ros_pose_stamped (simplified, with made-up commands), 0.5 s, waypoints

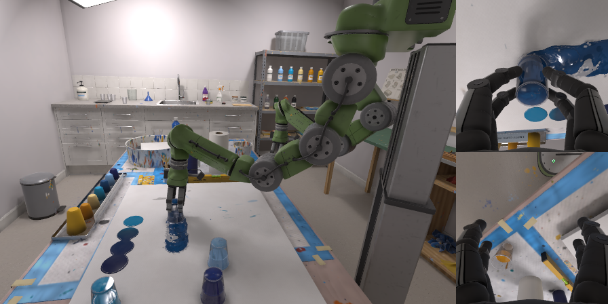R 359 -286 151, 0 0 -100, 0 100 0, 126, tips 18 -74 147, 18 74 147, -18 74 147, -18 -74 147. L 566 264 95, 6 7 -100, -51 86 3, 28, tips 19 22 146, 18 -22 146, -18 -26 146, -18 26 146. Base. Camera 46 882 559, 44 -85 -31, -88 -47 3
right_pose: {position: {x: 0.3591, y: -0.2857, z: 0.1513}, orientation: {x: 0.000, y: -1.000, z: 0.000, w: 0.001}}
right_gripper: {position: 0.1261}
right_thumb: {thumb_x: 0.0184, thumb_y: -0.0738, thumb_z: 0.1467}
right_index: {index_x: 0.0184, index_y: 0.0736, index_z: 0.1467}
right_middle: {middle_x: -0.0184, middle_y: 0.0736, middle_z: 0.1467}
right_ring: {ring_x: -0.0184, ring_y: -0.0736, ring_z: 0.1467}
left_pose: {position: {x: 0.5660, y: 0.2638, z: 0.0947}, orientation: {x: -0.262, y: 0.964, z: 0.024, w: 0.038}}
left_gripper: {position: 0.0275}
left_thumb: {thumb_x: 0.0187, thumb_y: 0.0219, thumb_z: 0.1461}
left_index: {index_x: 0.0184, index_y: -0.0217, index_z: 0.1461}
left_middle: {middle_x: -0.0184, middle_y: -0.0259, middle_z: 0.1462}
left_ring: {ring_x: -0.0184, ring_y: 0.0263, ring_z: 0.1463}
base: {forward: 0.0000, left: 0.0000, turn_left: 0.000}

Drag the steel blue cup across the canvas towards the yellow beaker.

right_pose: {position: {x: 0.3593, y: -0.2861, z: 0.1510}, orientation: {x: 0.000, y: -1.000, z: 0.000, w: 0.000}}
left_pose: {position: {x: 0.6236, y: 0.1964, z: 0.0958}, orientation: {x: -0.198, y: 0.979, z: 0.019, w: 0.039}}
left_gripper: {position: 0.0124}
left_thumb: {thumb_x: 0.0187, thumb_y: 0.0149, thumb_z: 0.1441}
left_index: {index_x: 0.0184, index_y: -0.0112, index_z: 0.1426}
left_middle: {middle_x: -0.0184, middle_y: -0.0129, middle_z: 0.1422}
left_ring: {ring_x: -0.0184, ring_y: 0.0128, ring_z: 0.1428}
